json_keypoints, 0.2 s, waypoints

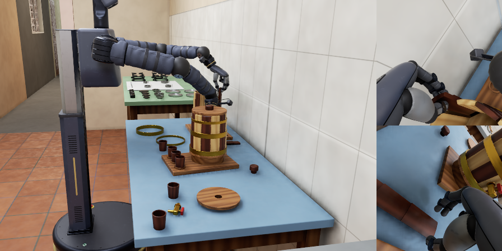R 574 -180 45, -15 1 -99, -5 -100 0, 44, tips 15 18 124, 23 78 125, 6 78 125, -10 40 65, -21 39 59. L 672 20 248, 2 1 -100, -89 46 -1, 5, tips 14 -36 124, 23 -55 126, 7 -56 126, -10 -43 56, -22 -42 51. Base. Camera 117 -1744 559, 20 94 -27, 98 -20 2
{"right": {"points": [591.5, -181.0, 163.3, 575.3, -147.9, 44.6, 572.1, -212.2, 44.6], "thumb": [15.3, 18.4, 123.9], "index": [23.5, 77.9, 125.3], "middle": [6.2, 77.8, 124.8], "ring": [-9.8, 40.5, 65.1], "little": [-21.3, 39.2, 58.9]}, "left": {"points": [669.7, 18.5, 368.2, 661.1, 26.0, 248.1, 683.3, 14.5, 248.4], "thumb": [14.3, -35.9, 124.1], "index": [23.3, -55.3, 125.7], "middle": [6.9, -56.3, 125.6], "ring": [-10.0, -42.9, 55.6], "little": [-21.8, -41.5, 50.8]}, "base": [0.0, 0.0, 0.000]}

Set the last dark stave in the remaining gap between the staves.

{"right": {"points": [591.2, -180.9, 148.2, 575.5, -148.8, 29.4, 572.4, -211.3, 29.4], "thumb": [15.3, 15.4, 123.9], "index": [24.5, 77.9, 125.3], "middle": [6.2, 77.8, 125.8], "ring": [-9.8, 40.5, 66.1], "little": [-21.3, 39.2, 59.9]}, "left": {"points": [661.8, 21.9, 362.9, 657.4, 27.7, 242.7, 675.1, 18.5, 243.3], "thumb": [17.1, -56.8, 116.1], "index": [20.8, -42.3, 120.7], "middle": [5.4, -47.8, 121.4], "ring": [-10.2, -42.7, 55.6], "little": [-21.3, -41.1, 51.8]}}
